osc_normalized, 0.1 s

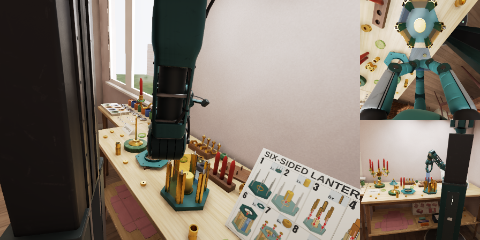R 172 295 280, -2 1 -100, -90 -43 2, 0, tips 0 -6 151, 5 3 151, -9 5 152. Base. Camera 8 -346 544, 24 91 -33, 97 -23 9

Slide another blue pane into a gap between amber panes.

[-0.003, 0.003, -0.010, 0.000, 0.000, 0.000, 0.74, 0.000, 0.000, 0.000, 0.000, 0.000, 0.000, 0.000, 0.000, 0.000, 0.000, 0.000, 0.000]
